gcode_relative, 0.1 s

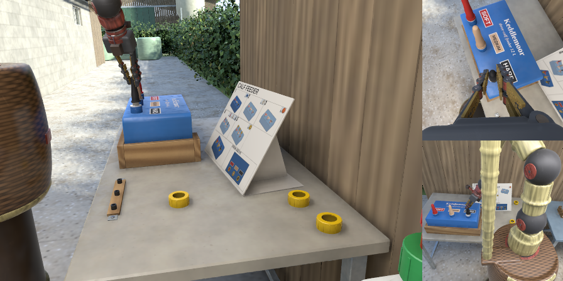R 446 324 1059, 21 47 -86, 91 -42 0, 20. Camera 381 -933 1197, 25 92 -29, 96 -27 -4

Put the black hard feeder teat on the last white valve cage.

G91 G1 X0.3 Y0.0 Z-1.0 A0.0 B0.0 C0.0 S34.6
